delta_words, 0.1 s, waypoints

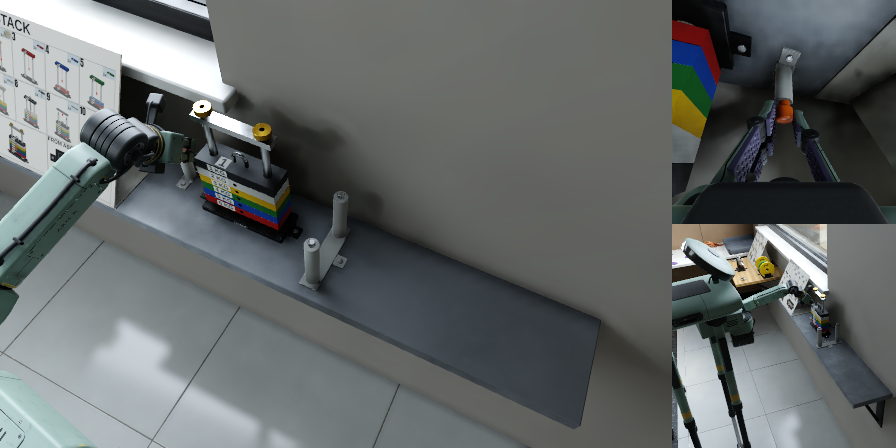R -283 721 664, 10 76 64, -99 -1 16, 20. Base. Camera 806, 2 83 56, 100 -2 0

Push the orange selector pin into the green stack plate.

R up 25 close 10 B500500500
